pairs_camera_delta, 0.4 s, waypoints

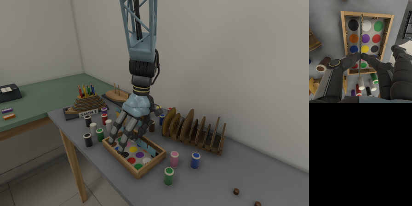R -68 126 638, -12 92 38, -71 19 -68, 0, tips 0 -12 175, 30 96 176, 0 9 177, -30 96 176. Base. Camera 477, 2 -89 -45

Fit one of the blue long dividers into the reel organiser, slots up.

position x=-2 y=+2 z=-1 rotation rx=-0.4 ry=-0.8 rz=-1.0 thumb thumb_x=+0 thumb_y=+7 thumb_z=-4 index index_x=+0 index_y=+0 index_z=+0 middle middle_x=+0 middle_y=-13 middle_z=-5 ring ring_x=+0 ring_y=+0 ring_z=+0 | base forward=+0 left=+0 turn_left=+0.0
